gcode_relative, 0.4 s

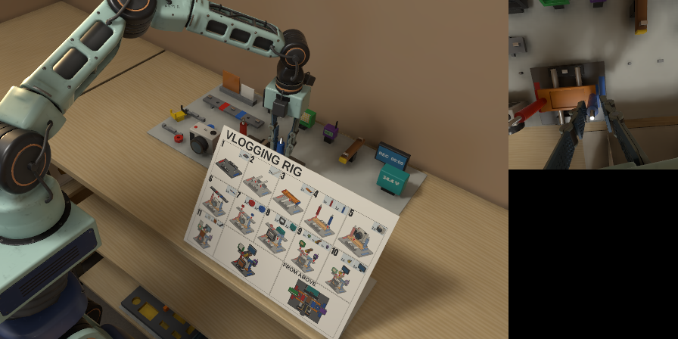R 613 -180 118, 0 0 -100, 18 -98 0, 30. Base. Camera -197 -658 912, 60 41 -69, 61 -79 5

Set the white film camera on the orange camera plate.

G91 G1 X-0.2 Y1.5 Z44.9 A0.0 B0.0 C0.5 S29.6
